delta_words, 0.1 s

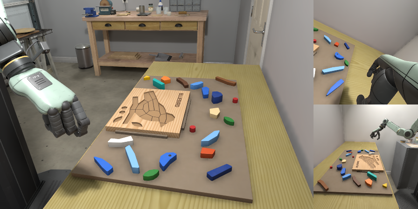R -224 326 489, 4 100 5, 84 -1 -53, 35, tips 20 16 141, 22 90 132, 8 52 90, -14 48 80. Base. Camera 509, -2 47 88, 100 4 0

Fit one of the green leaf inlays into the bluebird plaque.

R right 34 down 19 away 3 cw 9 tipright 1 close 10t502509488i501496499m500500500r500500500
